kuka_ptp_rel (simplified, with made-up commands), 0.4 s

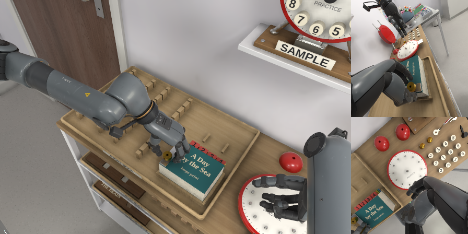R joints 38 74 -36 94 102 -90 95, 534 -314 168, -28 81 -52, 16 -50 -85, 45, tips 17 16 123, 26 78 125, 6 78 124, -13 40 66. L joints 52 41 -68 114 50 -55 21, 492 -60 102, 0 1 -100, -47 88 1, 33, tips 16 -22 124, 26 -71 125, 6 -71 124, -13 -40 67. Torso joints 638. Base. Camera 193 -340 727, 50 43 -75, 67 -74 2

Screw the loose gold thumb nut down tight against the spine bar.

R: GRIP(45.0)
L: PTP_REL {A1 -6.91, A2 -10.54, A3 0.21, A4 0.07, A5 -28.28, A6 -25.07, A7 42.09}
L: GRIP(33.0)
